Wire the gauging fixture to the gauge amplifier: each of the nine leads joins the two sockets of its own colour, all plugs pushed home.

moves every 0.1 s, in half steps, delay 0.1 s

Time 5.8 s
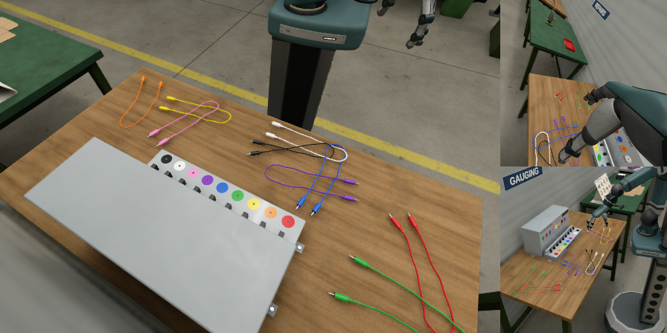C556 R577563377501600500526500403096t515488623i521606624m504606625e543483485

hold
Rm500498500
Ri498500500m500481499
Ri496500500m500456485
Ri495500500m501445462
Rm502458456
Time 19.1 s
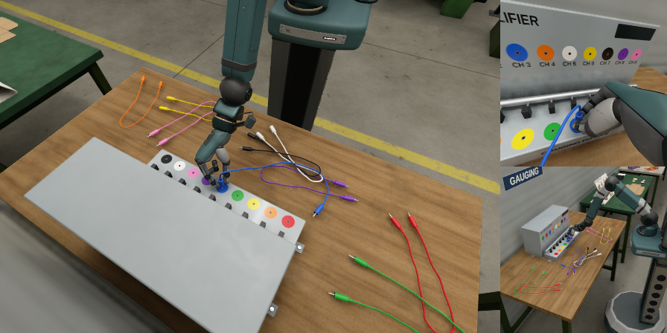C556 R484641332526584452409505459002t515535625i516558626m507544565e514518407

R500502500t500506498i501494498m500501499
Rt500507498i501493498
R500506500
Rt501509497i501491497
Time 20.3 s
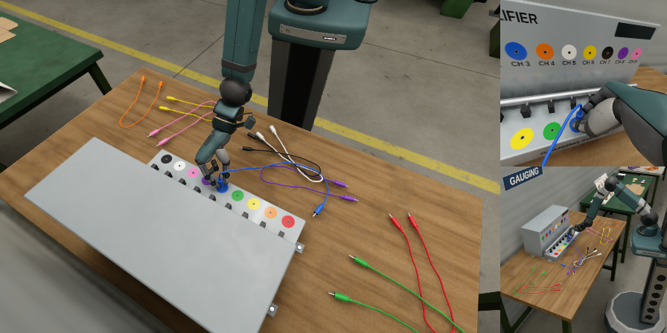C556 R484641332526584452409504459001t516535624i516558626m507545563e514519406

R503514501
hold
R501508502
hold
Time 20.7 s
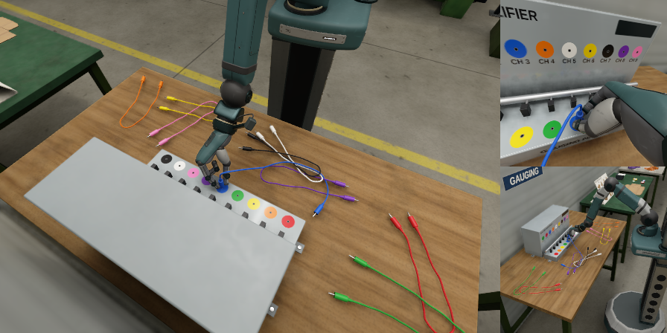C556 R484642333526584452409504459001t516536624i516558626m507545563e514520406

hold
R502502499503498501500t500513496i502487495
R501496497503496503500t500504499i501496499
R501494497501496504500t500499500i500501500
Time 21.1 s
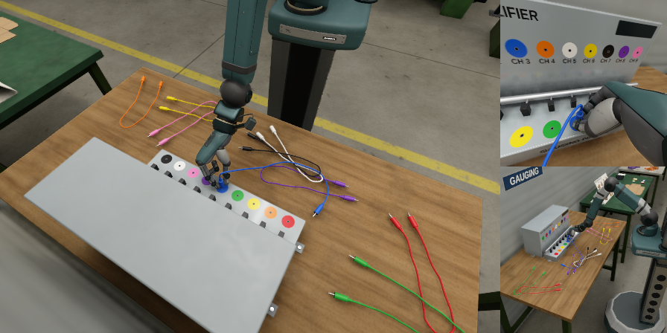C556 R484642332526584453409504458001t516535624i516558626m507545563e514520406

R501490497501496504500t501498500i500502500
R499488496501496504500t501498500
R499488496502494506500
R499492498502494506500
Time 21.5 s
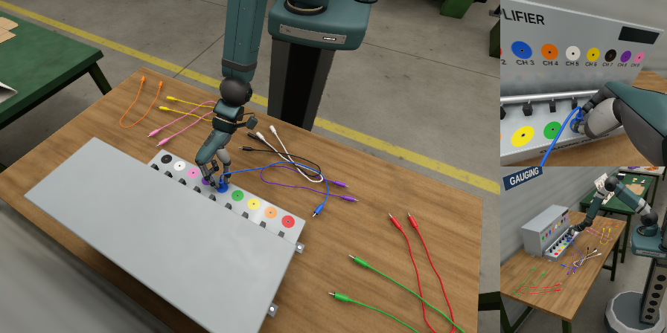C556 R484641332525585454411502455005t516532625i516560626m507545563e514518407

R501492497501496504500
R501494497501498502500t500501499
hold
hold
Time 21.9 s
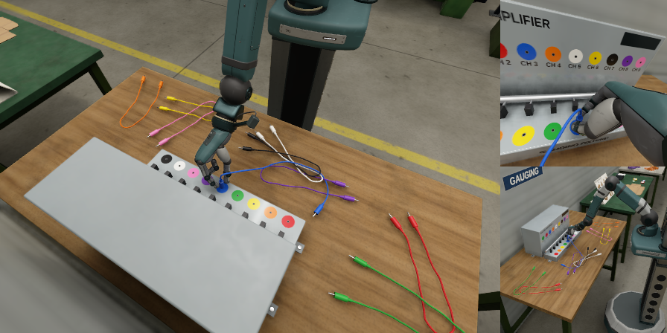C556 R484639332524586456412500452006t516532624i516560626m507545563e515517407

Rt499504500i500494500m499499511
hold
Rt500499500i501493499
Rt501506498i502491497m500500503
Rt502520493i504480491m500500498
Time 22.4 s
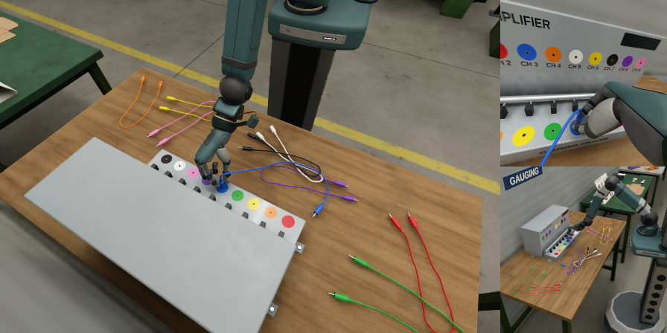C556 R484639332524586456412500453003t515532625i516557627m506544573e515517407

Rt504532486i506472485m501500497
R500500500t504534484i505470483
R501502502m500500497
R502508506t506533485m500500497
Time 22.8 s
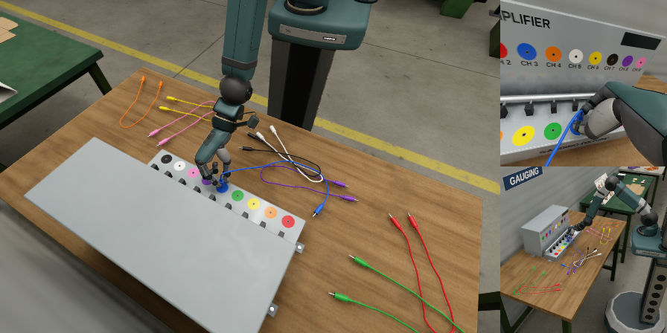C556 R484639332524586456412500453000t514534624i517555625m507544571e515517407

R502514508t506529487i506473486m500500497
R504518507t506532485i506470483m500500497
R505522509m500500497
R505524509m500500497
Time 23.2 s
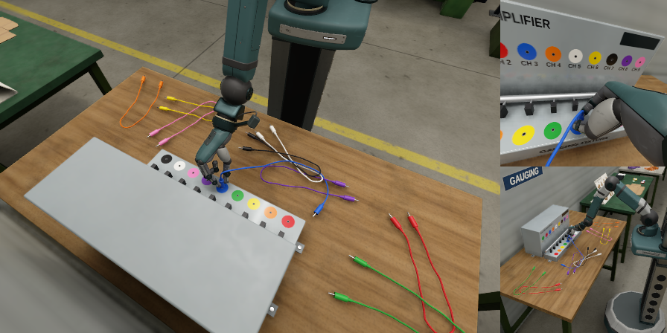C556 R484640332523586455412499453000t515534624i516555625m506544567e514518407

R507528508t504531486i506468483m500500497
R507530508
R506530505
R505530503i506467482m500501499
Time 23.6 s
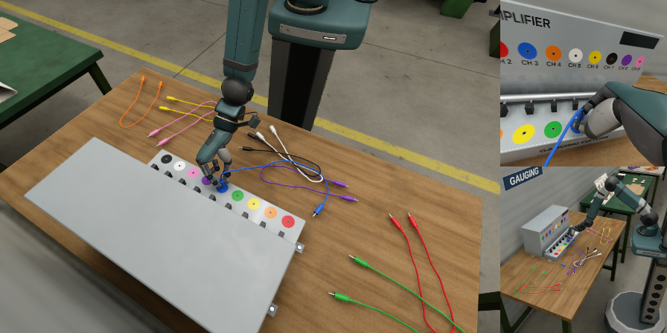C556 R485640332523586454412498453000t516535623i517556626m506544564e514519406

hold
hold
hold
hold
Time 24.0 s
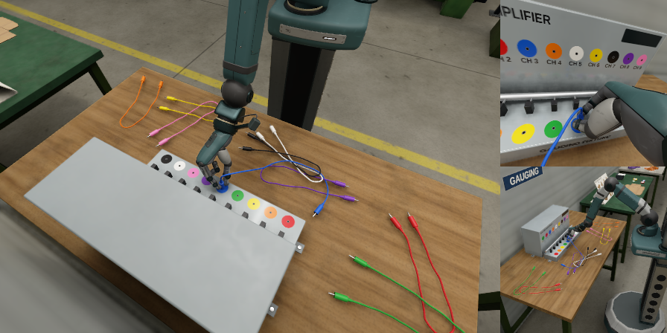C556 R485641332523586454412499453000t516536623i517556626m506545563e514519406

R503510503t501516495i502482493
R500502500t499500500i500499500
R500502500t501498500i501502500
R501502502t501497500i500504500
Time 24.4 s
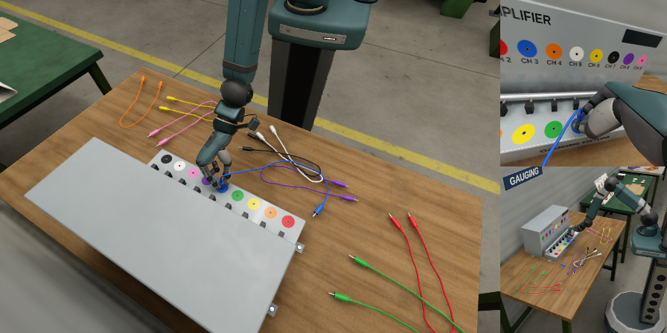C556 R485641331524586455412499452002t515534624i516557626m507545563e514519406

R497496505t501494500i500508499m500500502
R493488513t500498500i499503499m500501503
R492476521500504500500t499493500i499509499m500499506
R494466527i499506500m500499504
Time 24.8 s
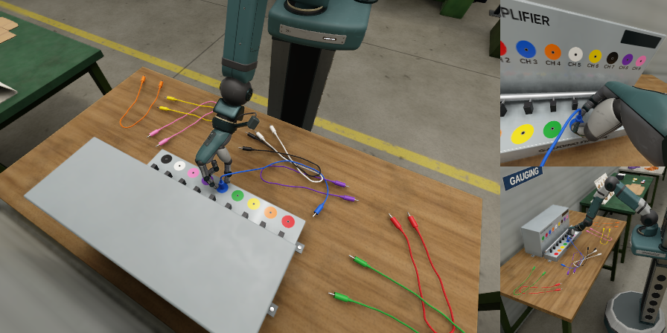C556 R484640333524587456412500453010t516530624i516563625m507545565e514518407

R502450533500502500500m500497505
R510442537m500499505
R513446534m500500505
R512458525m500500502
